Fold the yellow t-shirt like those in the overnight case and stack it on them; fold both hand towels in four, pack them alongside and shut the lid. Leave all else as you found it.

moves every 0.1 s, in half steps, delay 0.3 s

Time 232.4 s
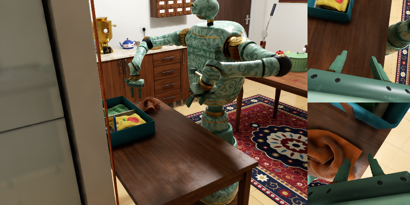C523 R457672681499600499408499540050e481589743 L537625537470586541588508547060e625579524

R502534501
R500524500
R500518500
hold
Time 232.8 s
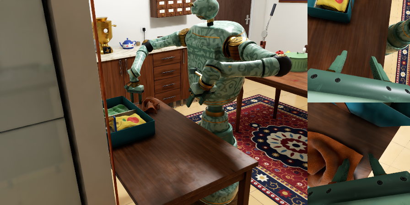C523 R457682682500600500409500542050e481594741 L537625537470586541588508547060e625579524

hold
hold
hold
R506506499502500501493
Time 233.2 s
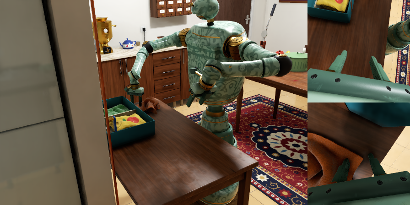C523 R457684682500600499409500542050e481595740 L538625537470586541588509547060e625579524

R511506496502502501486
R514506495
R510508497502500501490
R511508499500500500490
R510508500500500500495
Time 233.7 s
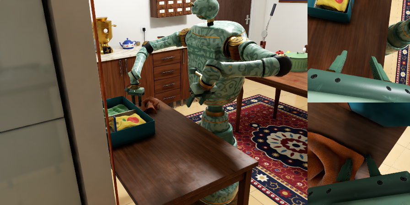C523 R458684681500600500410500543035e481595740 L538625537470586541588508547060e625579524

R515508497
R517508495502500501490
R514506498502500501490
R507508501501500498495
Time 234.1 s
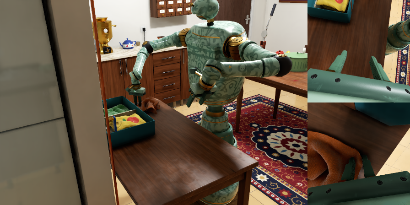C523 R459684680500600499410500543020e481595740 L538625537470586541588508547060e625579524

R504508501501500498495
hold
hold
hold
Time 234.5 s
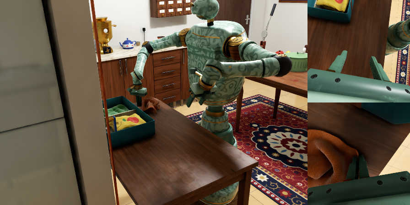C523 R461684679500600500410500543005e481595740 L538625537470586541588508547060e625579524

R502508501500500500490
hold
hold
hold
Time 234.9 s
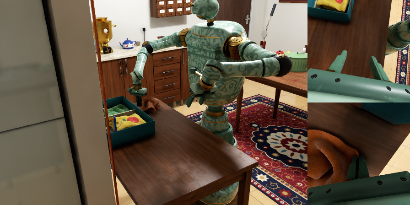C523 R461684679500600500410500543004e481595740 L538625537470586541588509547060e625579524

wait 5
R504496501 L498500503
R507484501 L498500506503500500500
R508466499e498478506 L497498510504498501500
R512450497 L497498510506498499500
R515436497 L497498513507498501500
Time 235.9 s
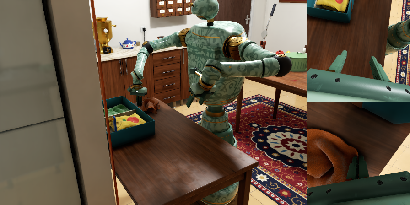C523 R462683679500600500410500543004e481595740 L537625538470586541588508547060e625579524

R518428496 L494498518509498502500
R518422496 L492498519509498502500
R518422496 L494498518510498500500
R519422495 L494498518508498499500
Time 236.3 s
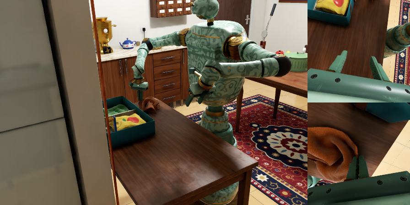C523 R465670678500600500410500543004e481588744 L536625541469584545587506549060e625579524

R518424494 L494498518508498499500
R517422488497498500500 L492498519509498502500
R518424484492496501500 L494498518509498502500
R516424480486494505500 L495498519510498500500
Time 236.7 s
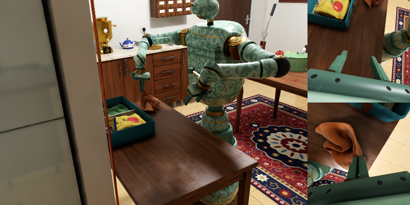C523 R469653677500600499410500543004e481581746 L534625545469580550586502550060e624580524

R516424477483494505500 L494498518510498500500
R515426474482494504500 L494498518509498502500
R515424471481494505500 L494498518507498501500
R517426472481492505500 L494498518508498499500
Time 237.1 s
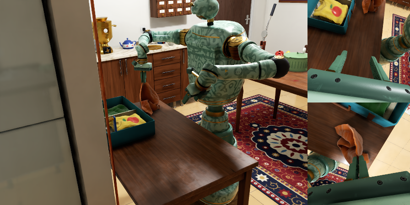C523 R473636673497599490408501539004e483575749 L533625549467576556586499552060e623581524

R517424472481492505500 L494498518510498500500
R515426474481494505500 L494498518509498502500
R515424474481492505500 L494496518509498502503
R515424474481492505500e505474504 L494496518509498502500
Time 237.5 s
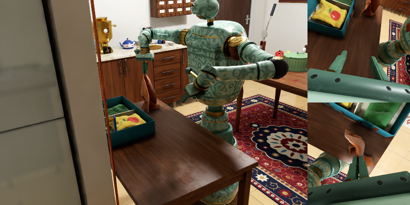C523 R476619666494597476406502534004e485571751 L531624552466572560585496553060e622582524

R517424472481492505500 L494498518510498500500
R517426468481492505500 L494498518508498499500
R517426462479494504500 L494498518507498501500
R517428462479494504500 L494498518509498502500
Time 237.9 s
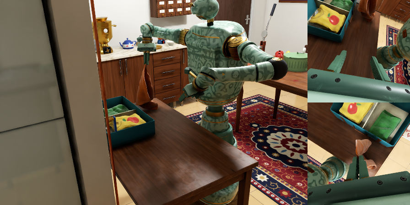C523 R479603660491592462404503529004e486566752 L530624556465568564584493554063e621583523

R517430462481492505500 L494498518510498500500
R516430460481492505500 L494496518510498500500
R516428460481492505500 L494496518509498502500
R516428460481492505500 L495498516507498501500
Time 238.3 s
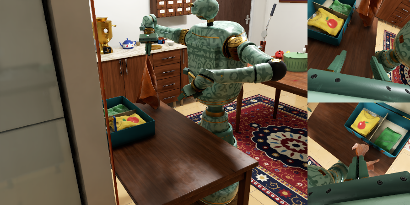C523 R483587652490585448403503524004e485561749 L528624560464564568583489554063e620584523

R519428459479492504500 L494498518508498499500
R518428461481494505500 L492498517510498500500
R515428461479494507500 L492498517509496502500
R514438465481494505500 L496498515507498501500
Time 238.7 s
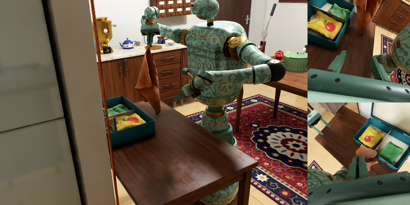C523 R487571643490576436402502518004e483556744 L527623564462559572582486555063e619585523

R514448473485494503500 L497496513507498501500
R510462480490496503500 L495498509
R507472485493496502500 L498498506503500500500
R503486492e501492498
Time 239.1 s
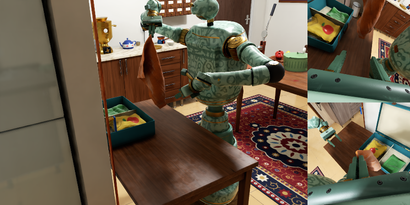C523 R490558636490567427401501514004e481552739 L525623567461554574581483555063e618586523

R501494498497498500500
R502498501
hold
L500500500
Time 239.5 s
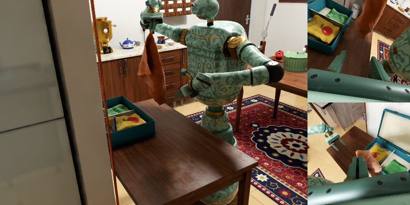C523 R490554633490564424401500513004e481550738 L525623568461553575581482555063e618586523

hold
hold
hold
hold
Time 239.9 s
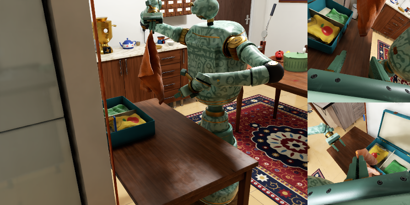C523 R490554633491564424401500513004e481551738 L525623568461553575581482555063e618586523

hold
hold
B500504500
B499511500
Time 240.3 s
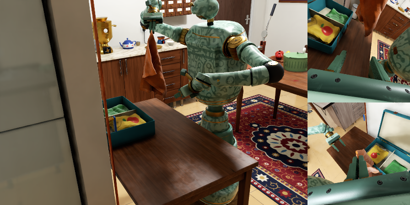C523 R490554633491564424401500513004e481551738 L525623568461553575581482555063e618586523

B498518500
B498525500
B497531500
B497537500
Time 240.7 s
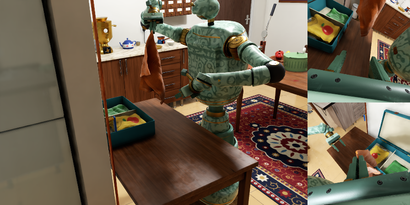C523 R492554630491564424401500513004e484551734 L527623565461553575581482555063e620586520

B496541500
B496545500
B496549500
B496551500
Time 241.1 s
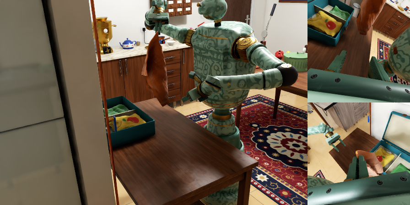C523 R501554617491564424401500513004e492551721 L535623551461553575581482555063e629586507

B495551500
B495553500
B495551500
B495550500
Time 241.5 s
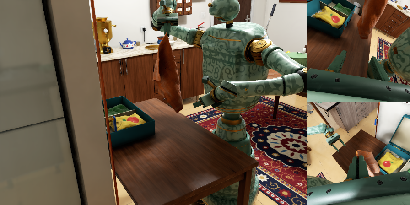C523 R513554598491564424401500513004e504551703 L547623533461553575581482555063e641586488

B496546501
B496543501
R500500503 B497538500
B497533500
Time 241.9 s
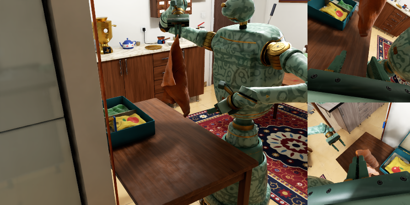C523 R525554579491564424401500513004e516551684 L560623514461553575581482555063e653586470

B498527500
B498521500
B499514500
B499507500
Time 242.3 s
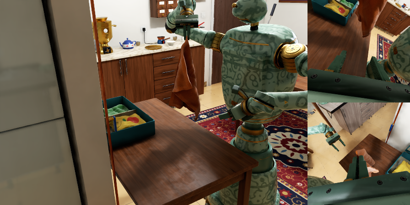C523 R533554567491564424401500512004e524551672 L568623501461553575581482555063e661586457

hold
hold
hold
hold
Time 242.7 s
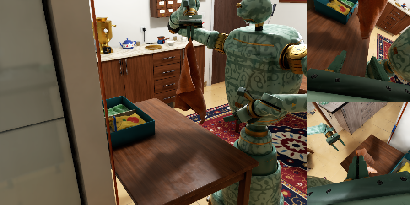C523 R535554564491564424401500512004e526551669 L570623498461553575581482555063e663586454

hold
hold
hold
hold
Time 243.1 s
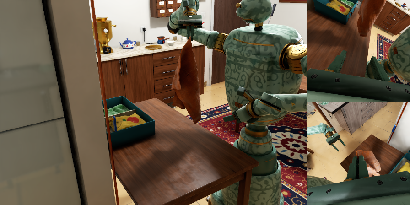C523 R535554564491564424401500512004e526551669 L570623498461553575581482555063e663586454

hold
hold
hold
hold
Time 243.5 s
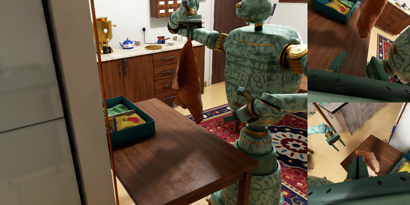C523 R535554564491564424401500512004e526551669 L570623498461553575581482555063e663586454

hold
hold
hold
hold
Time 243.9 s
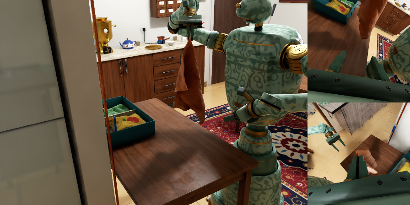C523 R535554564491564424401500512004e526551669 L570623499461553575581482555063e663586454

hold
hold
hold
hold
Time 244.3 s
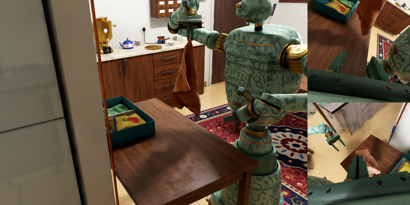C523 R535554564491564424401500512004e526551669 L570623499461553575581482555063e663586454

hold
hold
hold
hold
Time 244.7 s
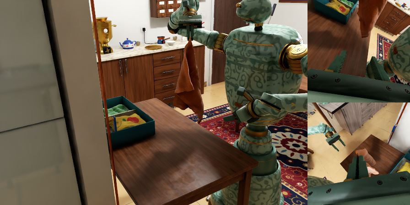C523 R535554564491564424401500512004e526551669 L570623499461553575581482555063e663586454

hold
hold
hold
hold
